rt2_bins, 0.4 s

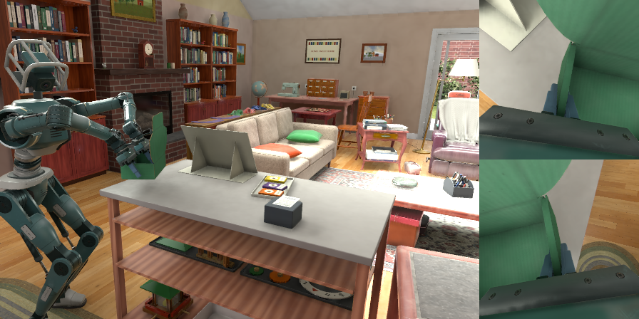R 523 -97 103, 54 1 -84, 2 -100 0, 9. L 527 134 103, 54 1 -84, 2 -100 0, 9. Base. Camera 1056 -1677 608, -4 97 -26, 100 4 2

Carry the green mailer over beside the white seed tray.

0 128 128 128 128 128 128 255 128 128 128 128 128 128 255 120 142 133
